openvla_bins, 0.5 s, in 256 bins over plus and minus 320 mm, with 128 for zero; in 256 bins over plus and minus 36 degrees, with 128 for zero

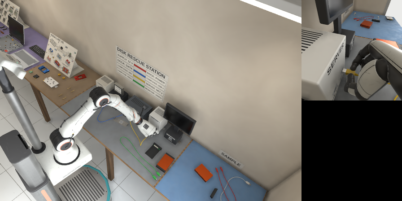R 25 257 1843, 24 36 90, 73 54 -41, 0, tips 26 51 154, 27 81 156, 9 64 89, -15 61 79, -32 59 72. Base. Camera 1550, 11 -67 -73

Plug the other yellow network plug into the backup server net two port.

128 127 129 128 128 128 1 127 122 132 127 133 132 128 128 127 128 128 127 128 128 127 128 128 128
